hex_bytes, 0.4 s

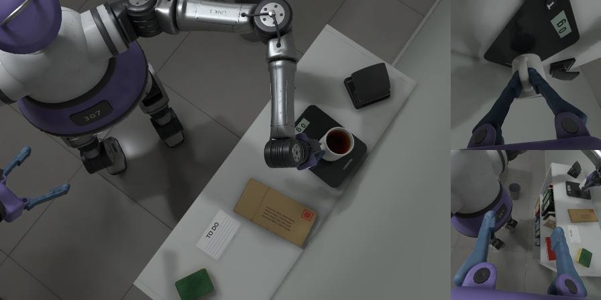R -387 873 128, 48 62 62, 74 9 -67, 100. L 250 1116 222, 57 80 20, -33 0 94, 5. Camera 1232, 0 98 20, 100 0 0

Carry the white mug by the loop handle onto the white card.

8008008008008008000009CE7826A38BC80090BFFF
